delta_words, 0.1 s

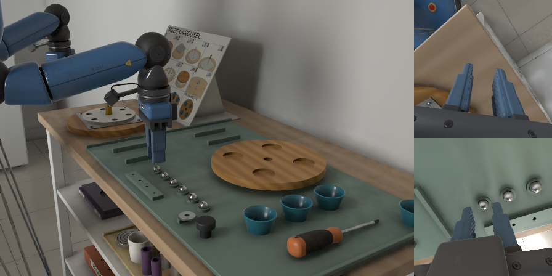R -109 378 952, 0 100 0, 37 0 -93, 27. L -453 357 1454, -1 100 0, 27 0 96, 29. Base. Camera 429, 0 34 94, 100 0 0

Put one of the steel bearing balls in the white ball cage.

R down 6 near 1 tipaway 0 L right 0 B500500500
